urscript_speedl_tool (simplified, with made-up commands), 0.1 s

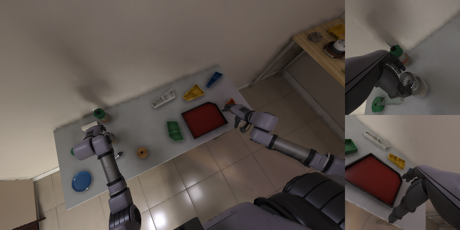R 334 748 274, 0 100 0, -43 0 90, 96, tips 15 -12 123, 26 105 124, 5 106 125, -16 106 122, -40 102 103. L -387 773 178, 0 100 1, 43 1 -90, 50, tips 15 -12 125, 23 -77 126, 5 -77 126, -12 -42 59, -27 -39 54. Base. Camera 895, 0 93 36, 100 0 0

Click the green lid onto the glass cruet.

right: speedl(in_tool([0.000, 0.000, 0.000, 0.00, 0.00, 0.00]), a=5)
right: rq_move(0)
right: set_thumb([0.000, 0.000, 0.000])
right: set_index([0.000, 0.000, 0.000])
right: set_middle([0.000, 0.000, 0.000])
right: set_ring([0.000, 0.000, 0.000])
right: set_little([0.000, 0.000, 0.000])
left: speedl(in_tool([0.000, -0.001, -0.020, 0.00, 0.00, 0.00]), a=5)
left: rq_move(122)
left: set_thumb([0.000, 0.000, 0.000])
left: set_index([0.000, 0.000, 0.000])
left: set_middle([0.000, -0.021, 0.002])
left: set_ring([0.002, 0.015, 0.036])
left: set_little([0.000, 0.000, 0.000])
set_base([0.000, 0.000, 0.00])
